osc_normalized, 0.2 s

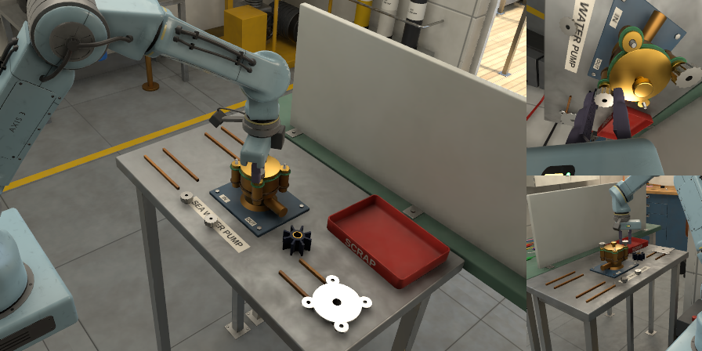R 558 -186 119, 0 0 -100, 78 63 0, 25. Base. Camera 31 -811 717, 52 61 -60, 78 -63 4

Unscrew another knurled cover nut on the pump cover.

[-0.024, 0.019, 0.000, -0.014, 0.003, 0.681, 0.58, 0.000, 0.000, 0.000]
